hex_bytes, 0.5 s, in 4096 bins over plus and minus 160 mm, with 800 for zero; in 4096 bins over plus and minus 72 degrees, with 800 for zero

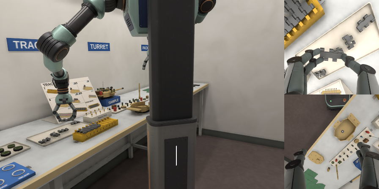R 82 103 1570, 0 100 0, -97 0 -23, 126, tips 0 -75 146, 12 74 147, -12 74 147. L -447 352 1110, 1 100 -1, -94 0 -34, 47, tips 0 32 145, 12 -35 147, -12 -28 146. Base. Camera 441, 0 20 98, 100 3 0

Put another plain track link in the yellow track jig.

80080080080080080000080080080080080080080080080094813D819805812BDFBF9800800800800800800800800800800800800
